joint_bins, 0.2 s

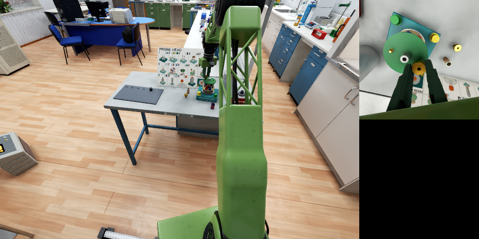R joints 14 41 82 0 56 154, 932 -220 160, 0 0 -100, -20 98 0, 23. Torso joints 633. Base. Camera 21 176 679, 71 -16 -69, -22 -97 0

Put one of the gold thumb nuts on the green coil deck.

128 128 128 128 128 129 42 128 128 128 128
